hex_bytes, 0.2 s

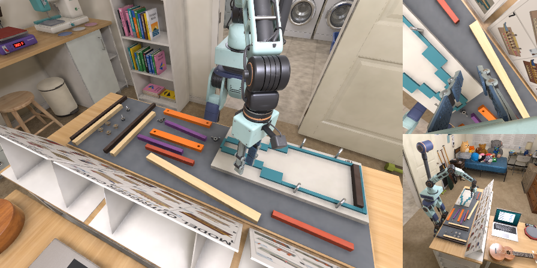R 123 466 347, 0 100 -1, -77 -1 -64, 36. Base. Camera 610, -1 71 71, 100 1 0

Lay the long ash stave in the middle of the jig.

6699B67FF804802664BD6800800800
